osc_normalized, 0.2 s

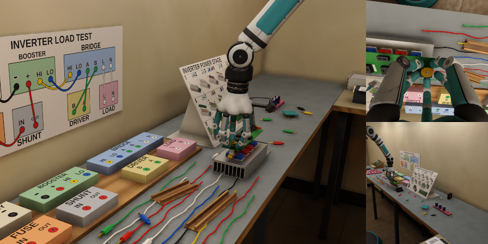R 549 164 108, 0 0 -100, 75 67 0, 33, tips 0 -24 146, 24 -8 146, 15 20 146, -14 20 147, -24 -8 147. Base. Camera 168 1255 523, 43 -85 -30, -89 -46 5

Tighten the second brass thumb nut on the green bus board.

[0.000, 0.003, -0.002, 0.000, 0.002, 0.636, 0.58, 0.000, 0.000, 0.000, 0.000, 0.000, 0.000, 0.000, 0.000, 0.000, 0.000, 0.000, 0.000, 0.000, 0.000, 0.000, 0.000, 0.000, 0.000]
